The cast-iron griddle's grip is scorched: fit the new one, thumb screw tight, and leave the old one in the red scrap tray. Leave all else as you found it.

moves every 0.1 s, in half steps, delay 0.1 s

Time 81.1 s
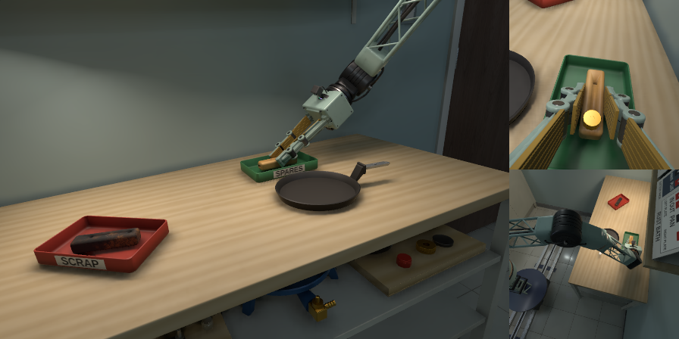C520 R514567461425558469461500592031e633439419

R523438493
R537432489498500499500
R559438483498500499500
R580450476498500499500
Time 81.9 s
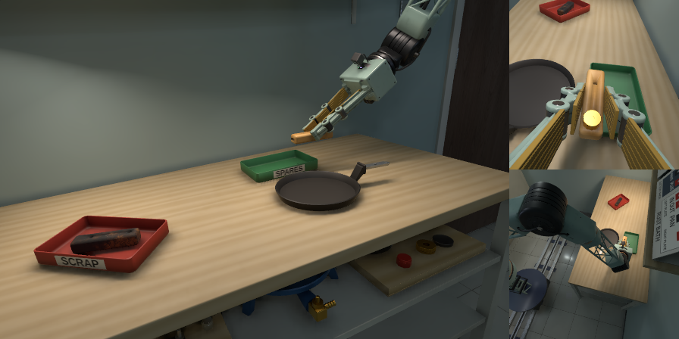C520 R545550453423558475468498595031e649404418

R621500463495498496500
R622502461495500496500
R622500461497500498500
R621504463497500498500
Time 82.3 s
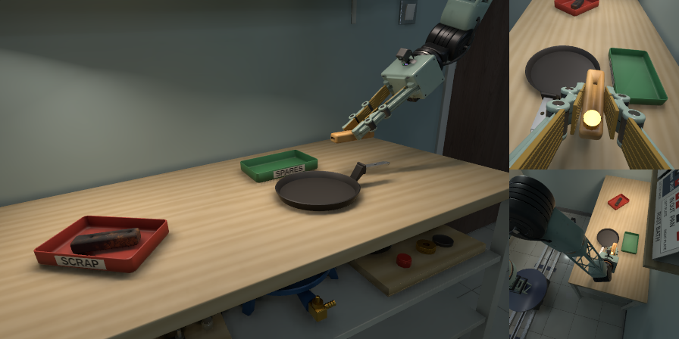C520 R571550445422558478471498596031e662393420

R611510466
R600520467497498498500
R587532474497498498500
R574540477497500498500
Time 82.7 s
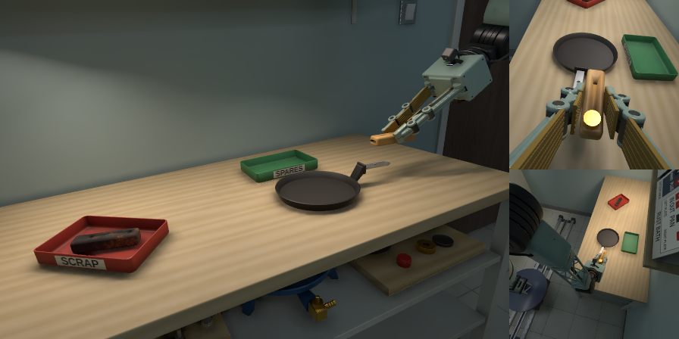C520 R593553439422558479473499596031e673391425

R553544481
R536542483
R516536487
R501528493
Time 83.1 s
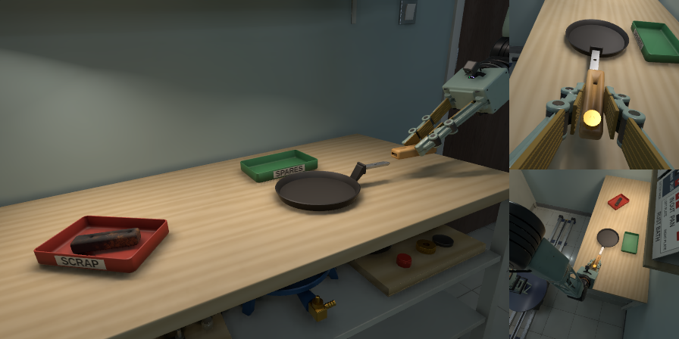C520 R601562435422558478473500596031e677397430

R494518495
R494510498
hold
R500500500500502500500
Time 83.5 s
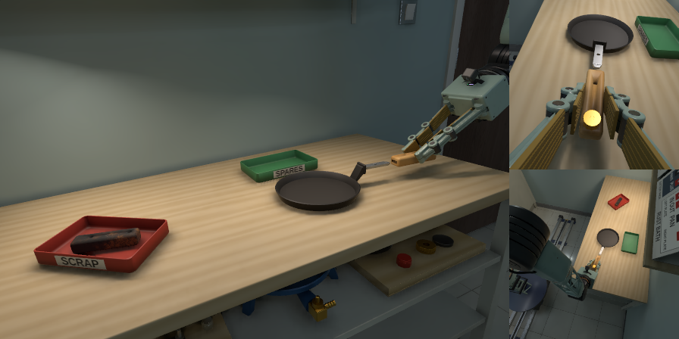C520 R600564435422559478472500596031e676399430

R500500500
hold
hold
R496500499
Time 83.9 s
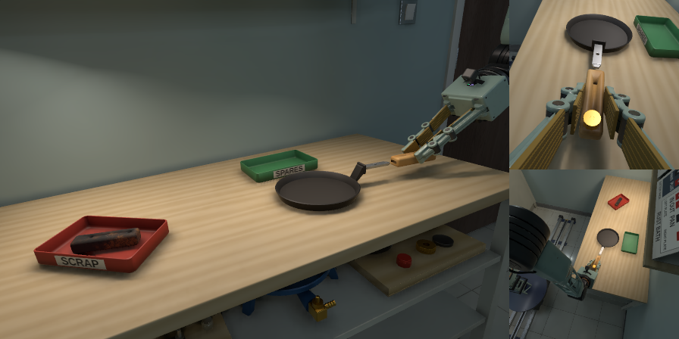C520 R600564435422559478473500596031e675399430

R490500497
R485500496
R484498495
R481498495
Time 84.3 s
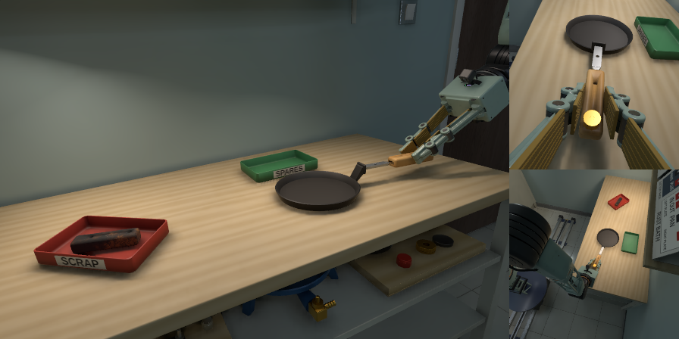C520 R597564434422559478473500596031e673399429

R481500495
R484500495
R485500496
R490500497
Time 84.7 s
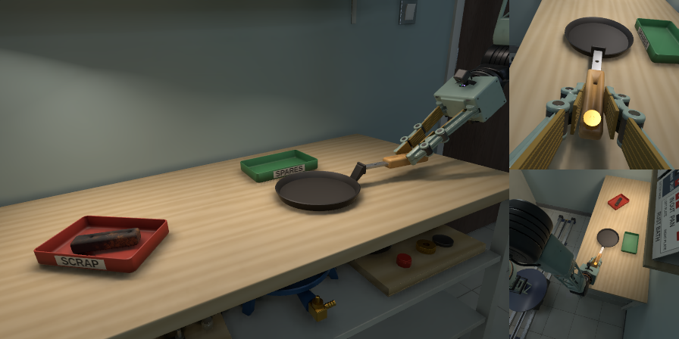C520 R594564433422559478473500596031e670399428

R491500498
hold
hold
hold
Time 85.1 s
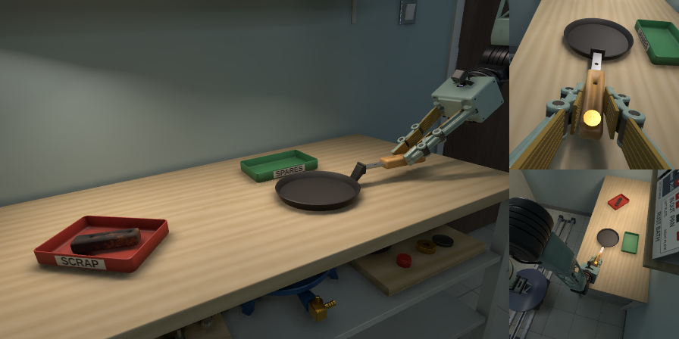C520 R592564433422559478473500596031e669399428

R494500498
R485500496
R475500493
R469498491
R463498489
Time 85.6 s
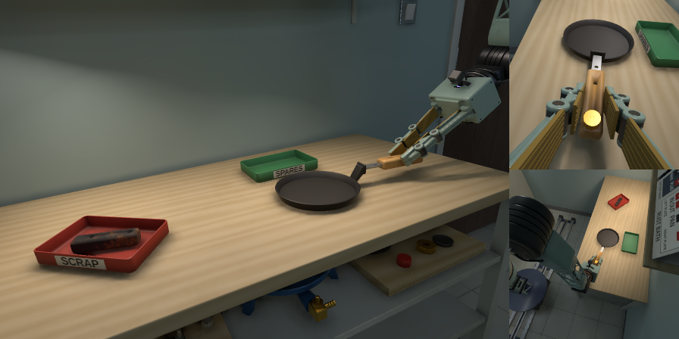C520 R589565431422559478473500596031e666400426

R460500489
R465500490
R472500493
R479498494
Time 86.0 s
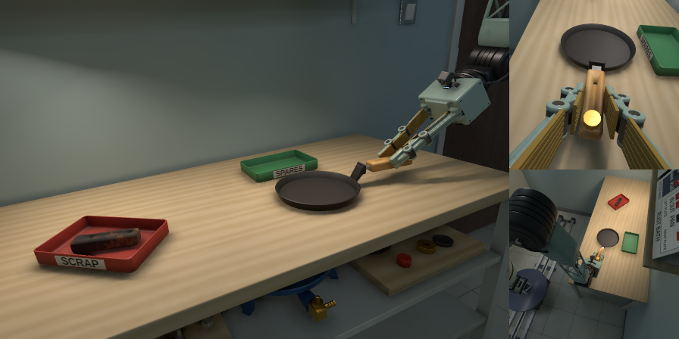C520 R581565429422559478473500596031e660400423

R485498496
R491498498
R496500499
hold
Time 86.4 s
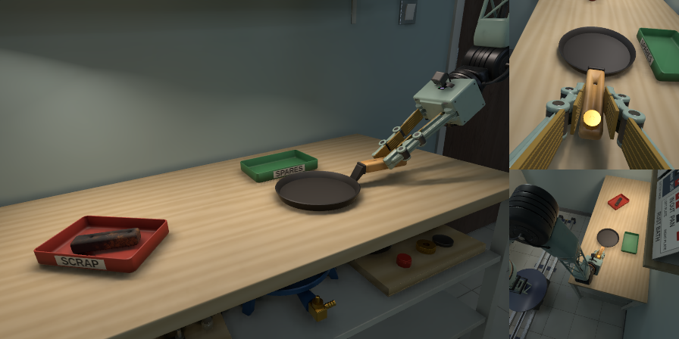C520 R578564428422559478473500596031e658400422

hold
R497500500500500500517
hold
hold
hold
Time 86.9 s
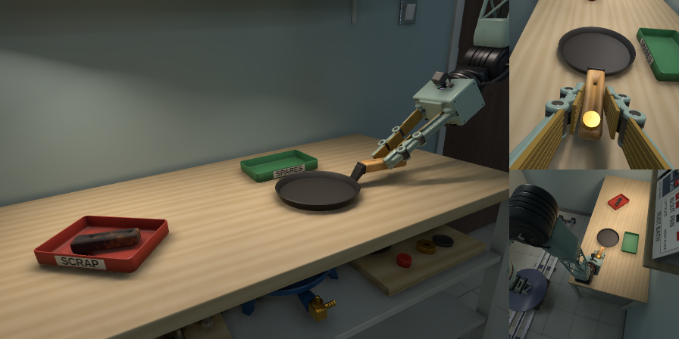C520 R578564429422559478473500596044e658400422

hold
hold
R501496498
R503488500501500498500
R506478502502496494500
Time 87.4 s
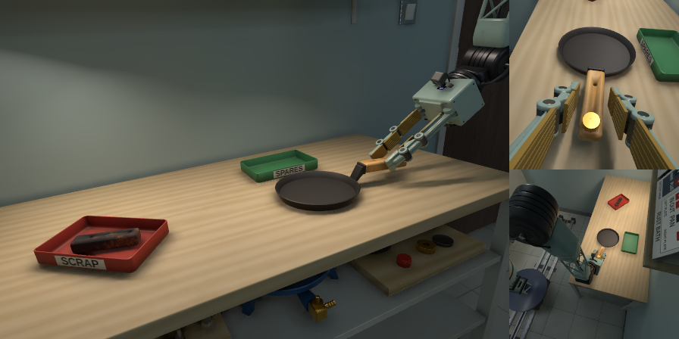C520 R578564428422559478473500596048e659399422

R509472502504488488500
R509472502506480479500
R510474500509470476500
R510476503511464473500
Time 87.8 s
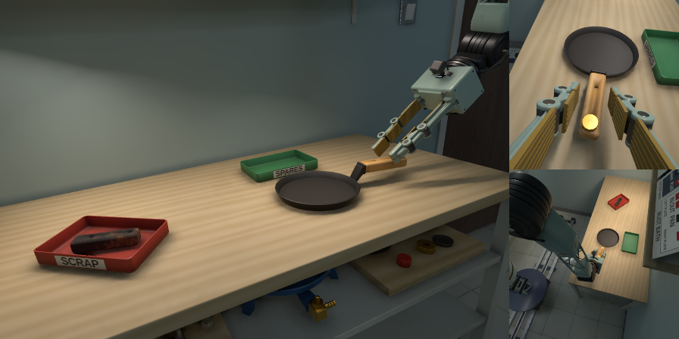C520 R580558429431567473464500593048e659389416

R512482504515460471500
R512484504518456471500
R510486503519454472500
R512486507524450470500
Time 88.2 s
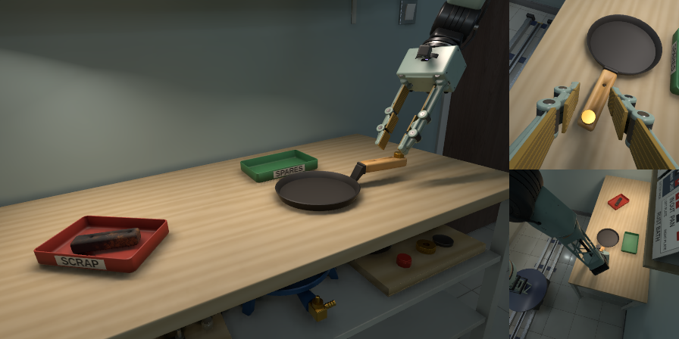C520 R582554429454581464438499578048e654383409

R512486504529448472500
R512486504534446473500
R512486504537444476500
R509492505540442478500
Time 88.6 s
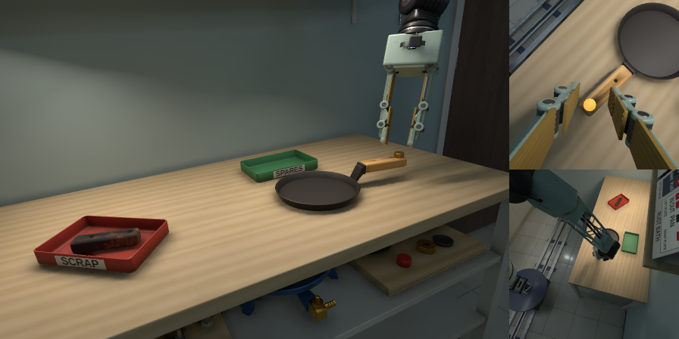C520 R585551430482594470413498549048e646377398

R505498504540446481500
R503502502537454486500
R500506500530462491500
R499504502522474495500
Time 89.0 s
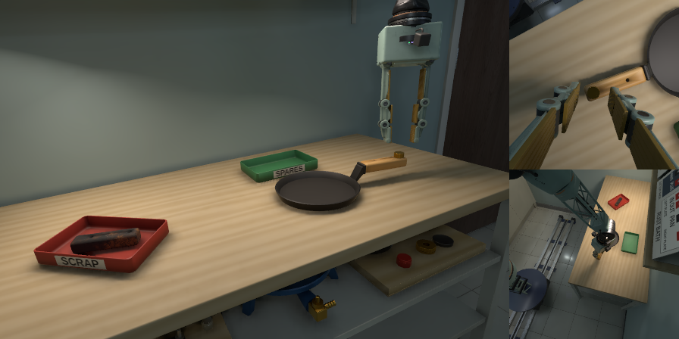C520 R587551431498600492401499514048e639372387

R499502502515486497500
R500500500507494498500
hold
hold
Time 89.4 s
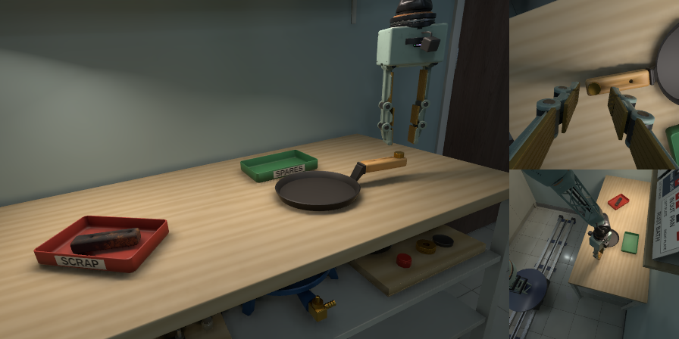C520 R586551431499600500400499504048e637371384

hold
R500508500500500500495
R500516500500500500491
R500524500
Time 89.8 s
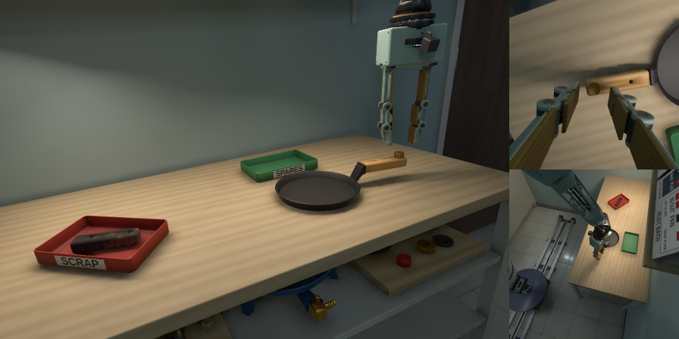C520 R586552431500600500400500504043e637372384

R498526499
R498526499
R500522500
R500516500
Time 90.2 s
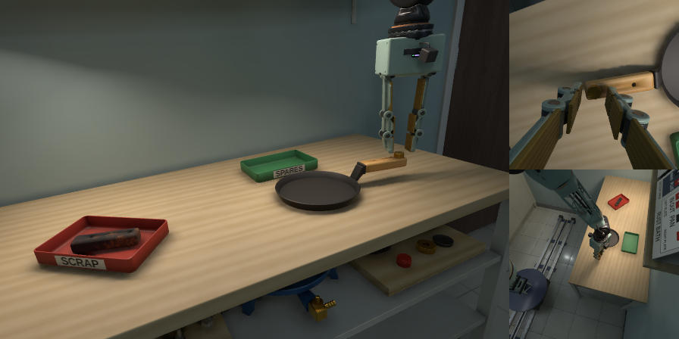C520 R586558431500600500400500504039e635376386

R500508500500500500497
R500504500
hold
R500500500500500500477
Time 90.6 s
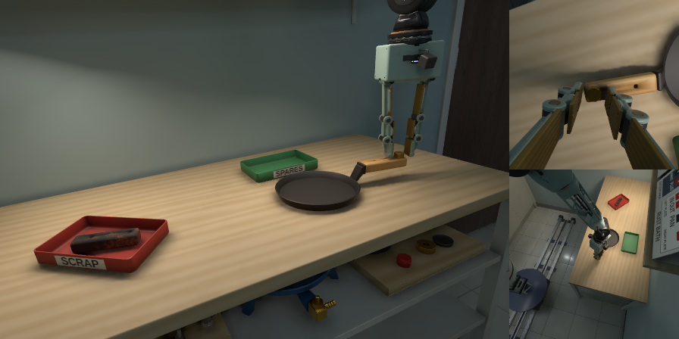C520 R586560431500600500400500504036e634377386

hold
hold
hold
hold
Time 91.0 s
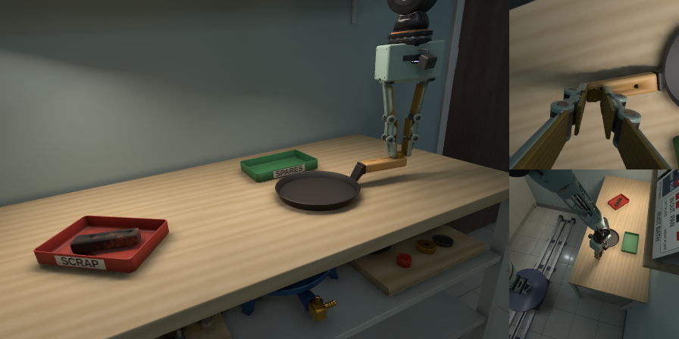C520 R586559431500600500400500504022e634377386

hold
R500494500
R500488500
R501480498
R500476500
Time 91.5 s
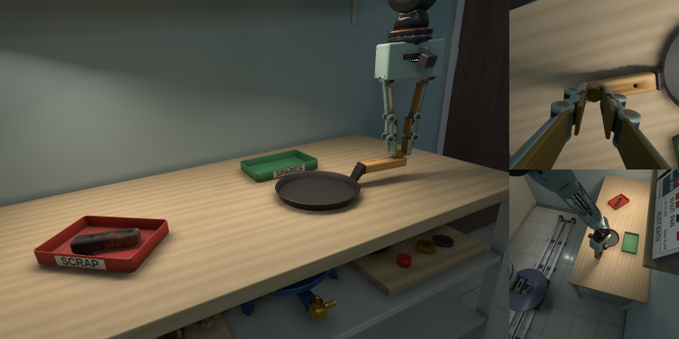C520 R586558431500600500400500504022e635375385

R498472499500492500500
R496468499500480500500
R491468498500466500500
R486470499498454499500
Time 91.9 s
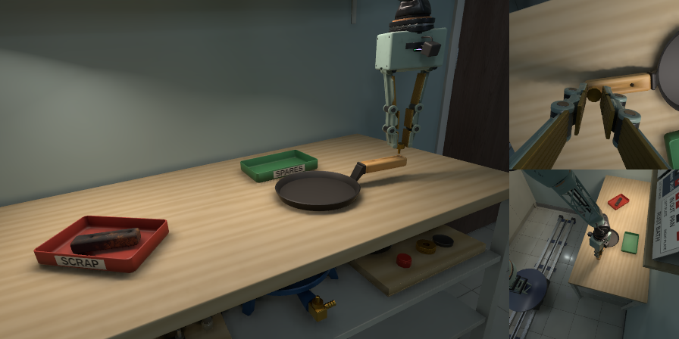C520 R586551430500600500400500494022e637371383

R480476497498444499500
R477482494500436500500
R472488493500434500500
R469494494500434500500
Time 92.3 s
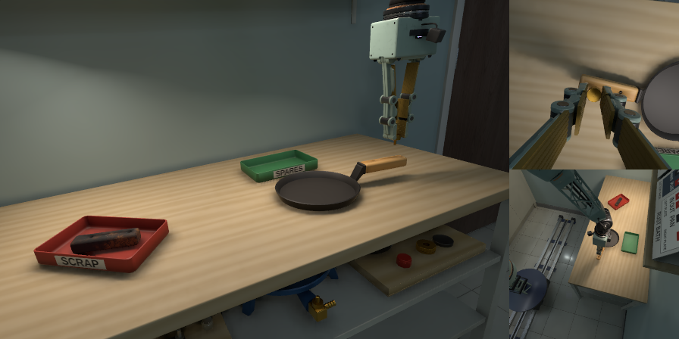C520 R581547429500600500412500452022e636370381

R468496492500434500500
R466496491502432501500
R467496494500432503500
R468498492499434502500
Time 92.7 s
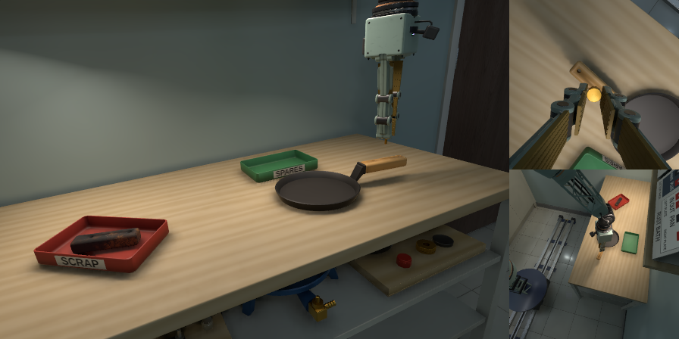C520 R574545428500600500447500415022e632371378

R472498493499442502500
R477498494502452501500
R482498496502466501500
R490498497502478501500
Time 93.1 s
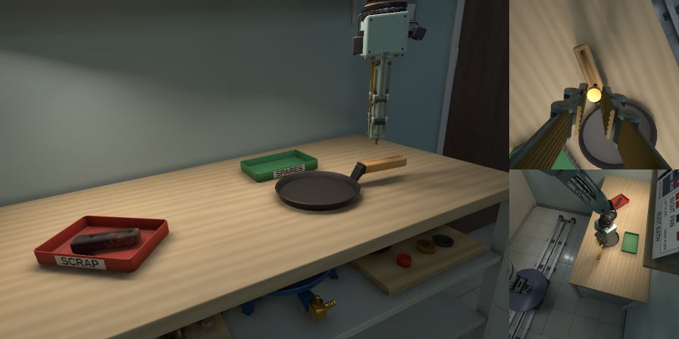C520 R569545426500600500484500401022e630373377

R496498499
hold
R500500500499500502500
R500500500
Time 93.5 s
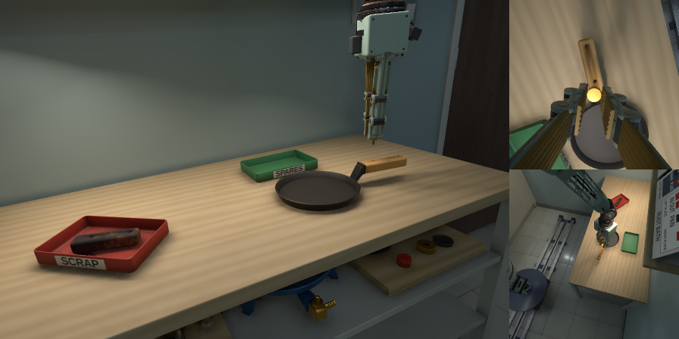C520 R568545426500600501491501400022e630373377

hold
hold
R503508500
R504518501
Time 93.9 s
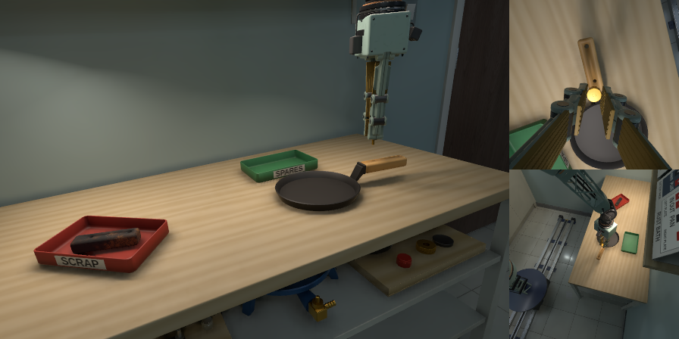C520 R568546426499600500491500400022e630373377

R506530499
R508534499
R506536499
R506532499
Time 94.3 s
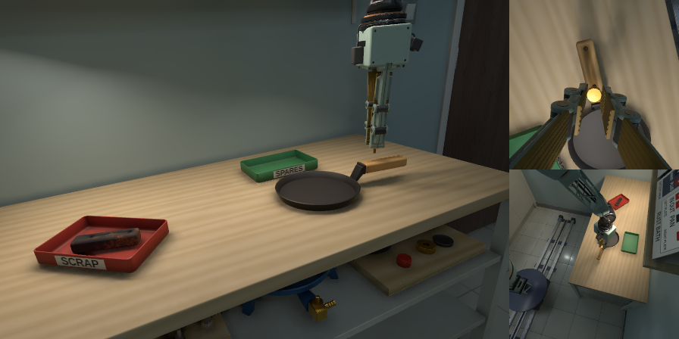C520 R569553426499600500491500400022e628377379

R503524500
R503518500
R500516500
R500514500
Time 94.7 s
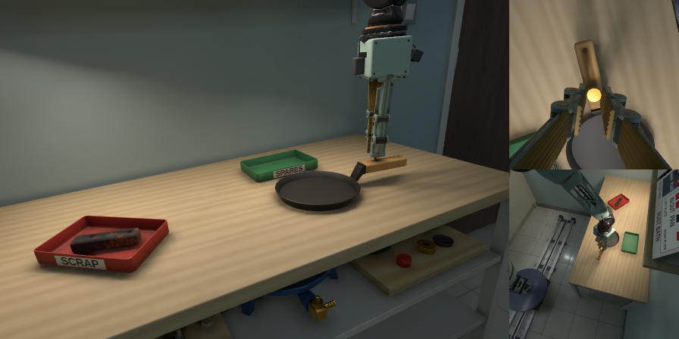C520 R570557426499600500491500400022e627380380

R500508500
R500504500
hold
hold
R500504500500532500500
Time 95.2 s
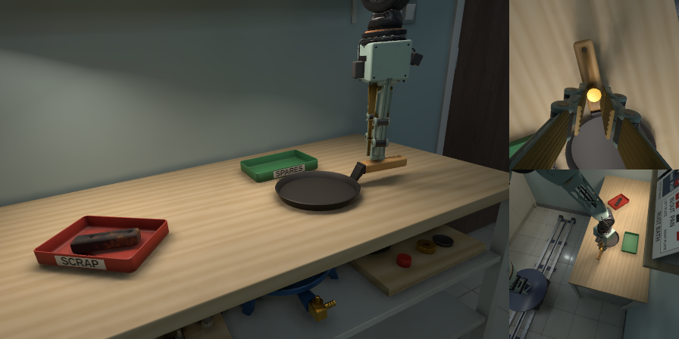C520 R570558426499600500491500400022e626380381

R500504500500564500500
R500504500500578500500
R500504500498580499500
R500504500498580499500
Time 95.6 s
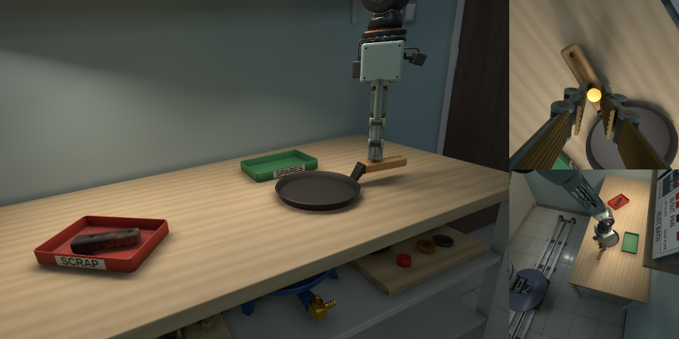C520 R570558426500600500449500414022e626380381

R500504500500578500500
R501502498502578501500
R500502500500580500500
R500502500498580499500
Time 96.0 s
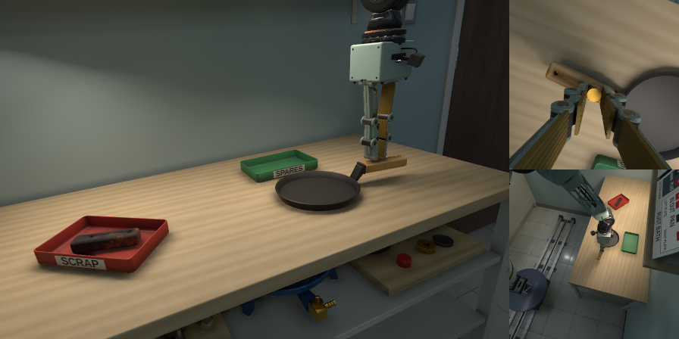C520 R570558426500600501410500457022e626380380

R500502500499578502500
R498502499502578501500
R498502499500580500500
R498502499497580500500
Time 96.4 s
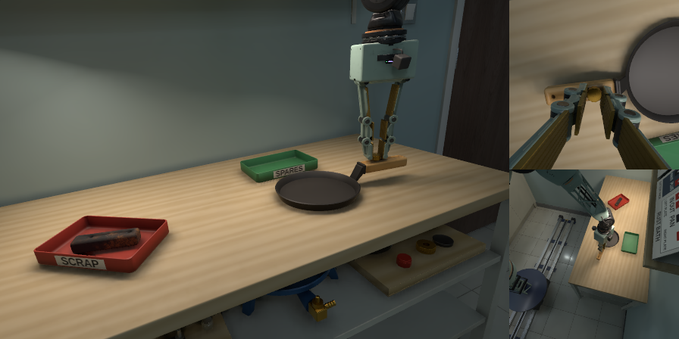C520 R570558426500600501401500514022e626380380

R500502500499578502500
R498502499500578500500
R498502499500578500500
R498502499499578502500
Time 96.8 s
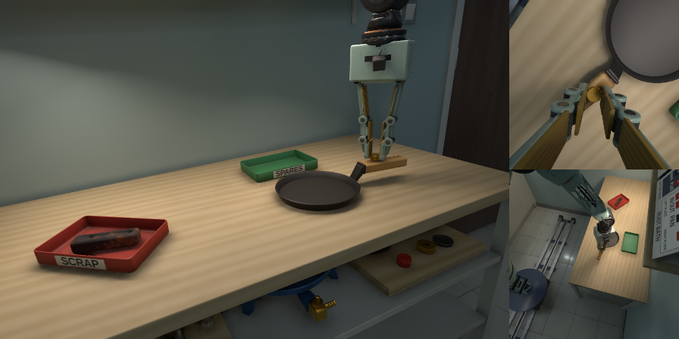C520 R570558426501600500426500567022e626380380

R498502499499578502500
R497502500500578500500
R497502500500578500500
R497502500499578502500
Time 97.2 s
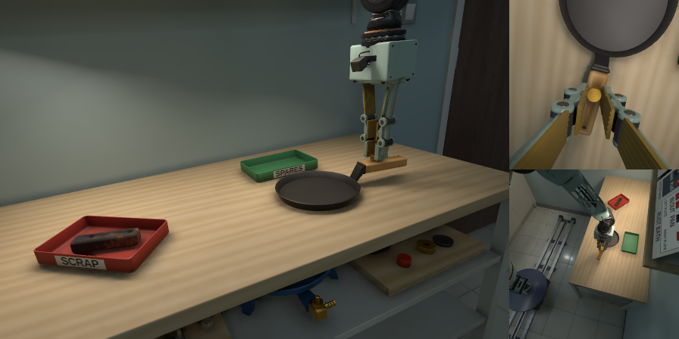C520 R570558426501600500475500597022e626381380

R497502500500578503500
R497502500502578501500
R497502500500574500500
R497502500500546500500
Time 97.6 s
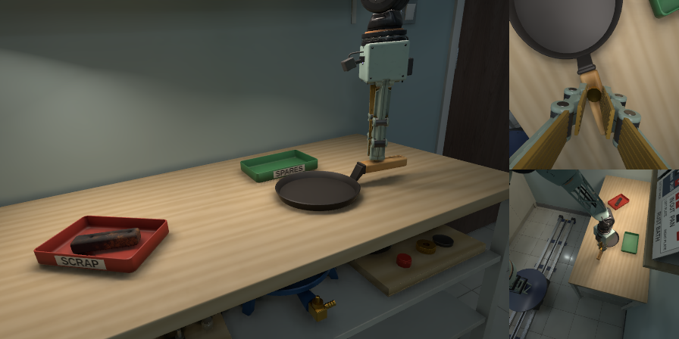C520 R570558426500600500533500595022e626381381

hold
hold
hold
R499502502500500500511
hold
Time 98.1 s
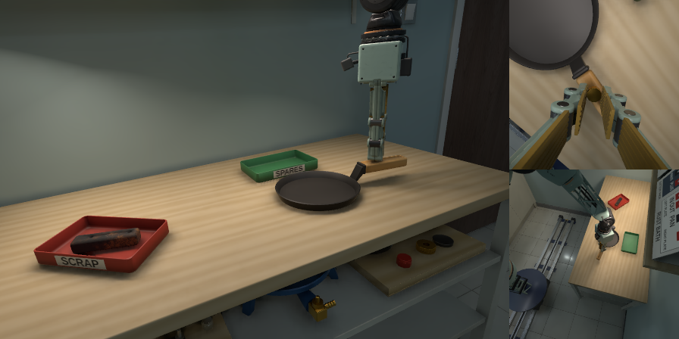C520 R570558426501600500545500589022e626381381

hold
hold
hold
hold
R500500500500482500500
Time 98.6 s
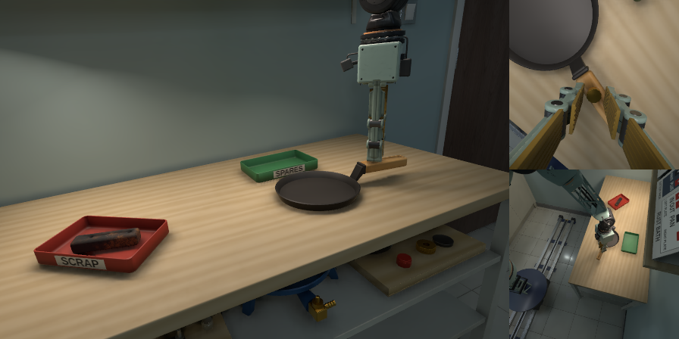C520 R570559426500600500545500589034e626381381

R500500500500448500500
R500500500499424502500
R500500500499418502500
R500500500500418500500
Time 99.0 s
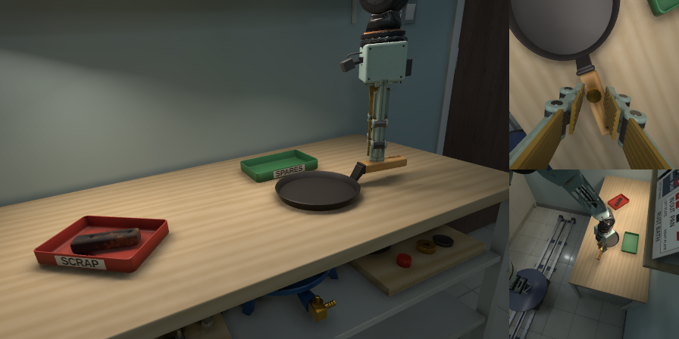C520 R570559426500600500506500600034e626381381

R498500499500418500500
R500500500500420500500
R502500501500418500500
R500500500500418500500
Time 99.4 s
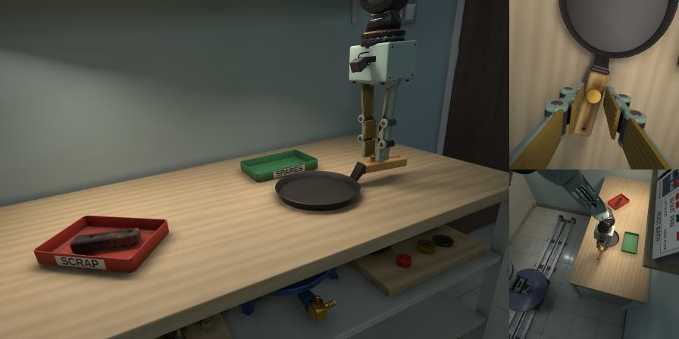C520 R570559426500600500448500585034e626381381

R500500500500418500500
R500500500500420500500
R500500500500420500500
R500500500500418500500
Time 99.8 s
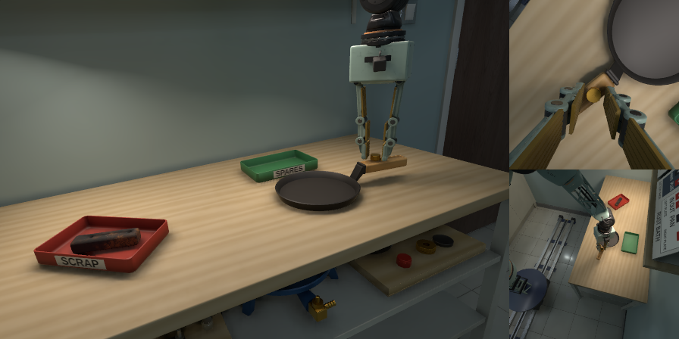C520 R570558426500600500408500540034e626381381

R500500500500418500500
R500500500500420500500
R500500500500418500500
R500500500500418500500
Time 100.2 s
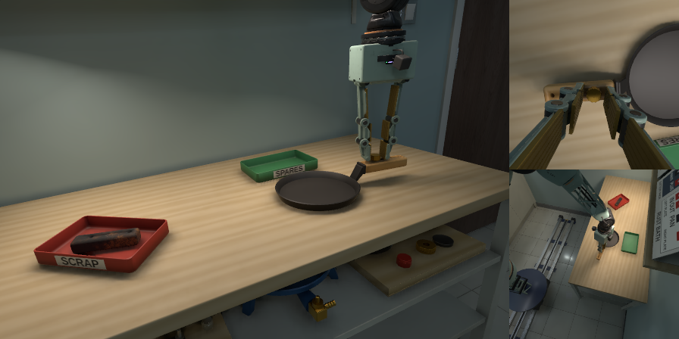C520 R570558426500600500402500480034e626381381

R500500500500418500500
R500500500500418500500
R500500500500418500500
R500500500500418500500
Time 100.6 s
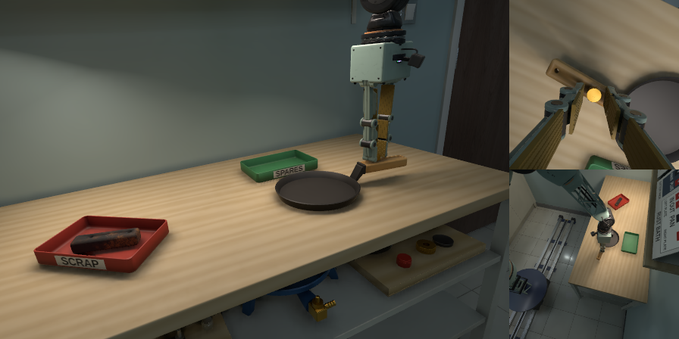C520 R570559426500600500432500427034e626381381

R500500500500420500500
R500500500500420500500
R500500500500418500500
R500500500500418500500
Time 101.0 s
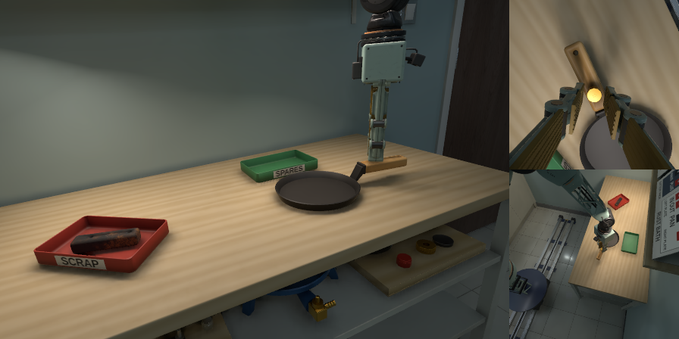C520 R570558426500600500486500401034e626381381

R500500500500418500500
R500500500500418500500
R500500500500418500500
R500500500500418500500
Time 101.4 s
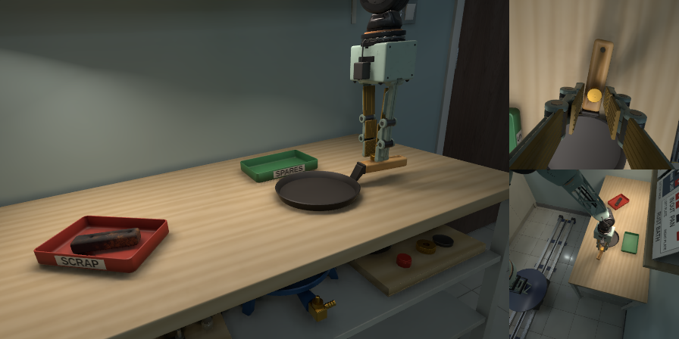C520 R569558426500600500546500411034e626381381

R500500500500420500500
R500500500500420500500
R500500500500418500500
R500500500500418500500
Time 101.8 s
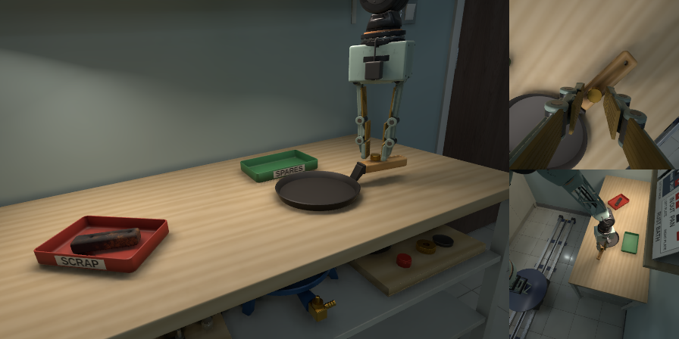C520 R570558426500600500589500453034e626381381

R500500500500418500500
R500500500500418500500
R500500500500420500500
R500500500500420500500
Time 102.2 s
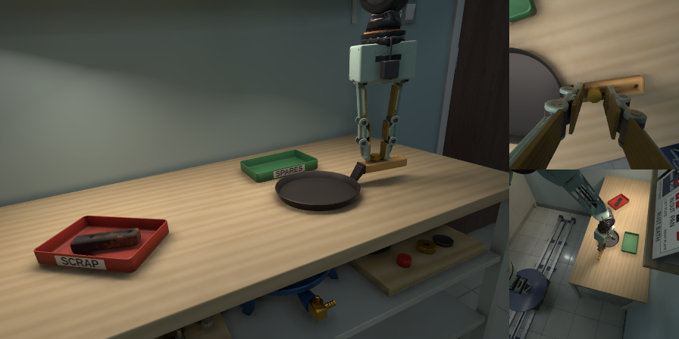C520 R570558426500600500599500513034e626381381

R500500500500418500500
R500500500500436500500
R500500500500470500500
hold
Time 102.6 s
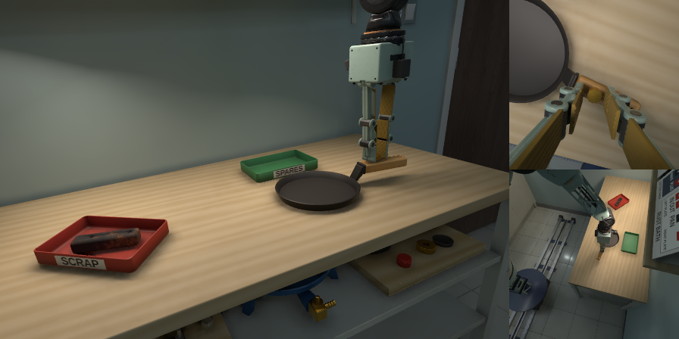C520 R569558426500600500580500560034e626381381

hold
R500500500500500500479
hold
hold
hold
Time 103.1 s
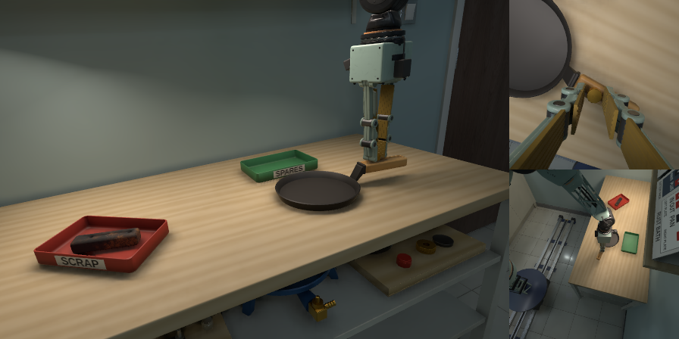C520 R570559426500600500579500561023e626381381

R500500500499506502500
R500500500499534502500
R500500500500566500500
R500500500500580500500
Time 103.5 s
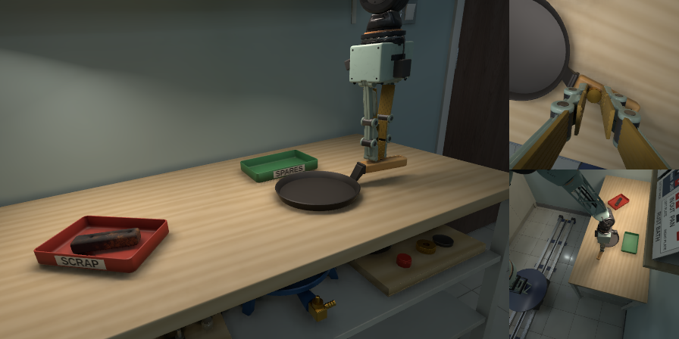C520 R570559426500600500589500546022e626381381

R500500500500582500500
R500500500500582500500
R500500500500582500500
R500500500500582500500
